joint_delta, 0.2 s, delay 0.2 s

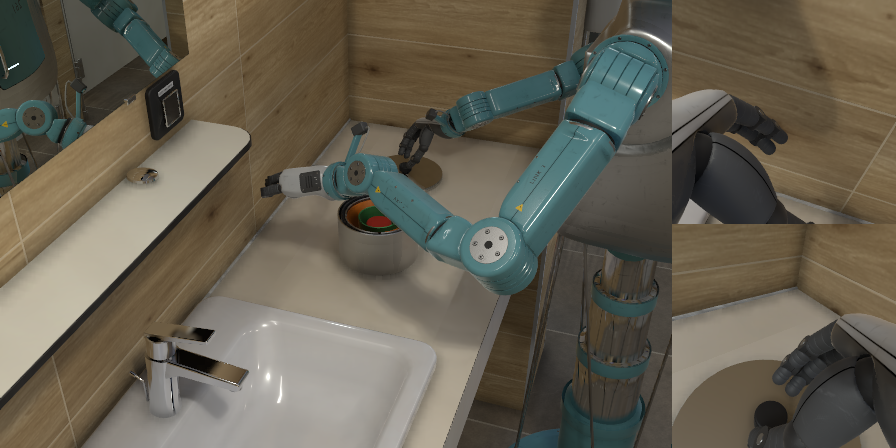R joints 35 26 -61 79 -5 -59 123, 561 -176 946, 41 36 -84, 66 -75 0, 42, tips 15 18 124, 21 75 125, 4 75 125. L joints 17 49 -23 104 26 -39 96, 558 302 1125, 52 -62 -59, -77 -64 0, 86, tips 15 3 124, 21 -97 125, 4 -97 125. Torso joints 501. Base. Camera -221 1474 1960, 43 -72 -55, -87 -50 -3

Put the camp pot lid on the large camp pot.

R493476499443475537515492t500505500i500495500m500495500 L500500500500500501500499t500501500i500500500m500501500 B500500500
